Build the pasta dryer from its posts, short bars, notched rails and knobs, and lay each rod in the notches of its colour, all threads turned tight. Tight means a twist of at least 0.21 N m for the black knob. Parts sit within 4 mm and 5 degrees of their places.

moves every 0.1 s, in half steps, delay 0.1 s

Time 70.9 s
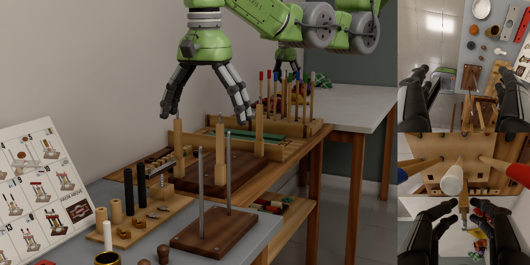C515 R596582775513597523412500547021t518482647i518520647m482519647r482480647e619527690 L503547460500600500408500538126t518574647i518426647m482426647r482574647e558511507

Rt500506500i500495500m500494500r500505500
Rt500501500i500499500m500494500r500505500
Rm500494499r500505500
Rm500494499r500505500
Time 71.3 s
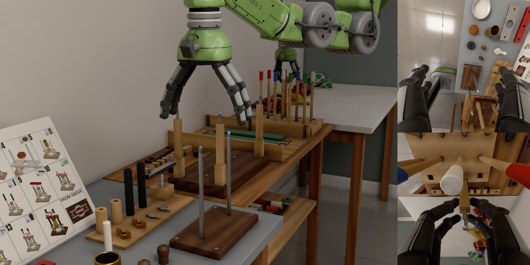C515 R596581775512597523412500547016t518486648i518517648m482511647r482487647e619527690 L503547460500600500408500538126t518574647i518426647m482426647r482574647e558511507

Rt500500499m500494500r500505500
Rr500505500
Rm500497500r500505500
Rt500508497i500490496m500492495r500508496
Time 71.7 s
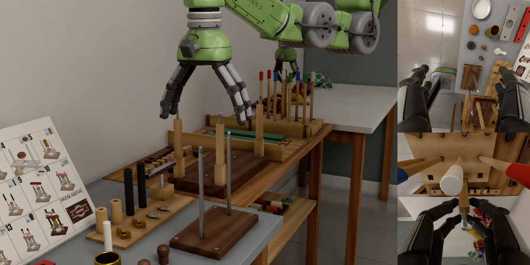C515 R596582775512597523412500547016t518485647i518517647m482506647r482492647e619527690 L503547460500600500408500538126t518574647i518426647m482426647r482574647e558511507

Rt500519491i500473487m500476485r500524486
Rt500529484i500461476m500463472r500536473
Rt500530483i500458473m500461470r500538471
Rm500462471
hold
Rt500528483
hold
R502494499
R502474499
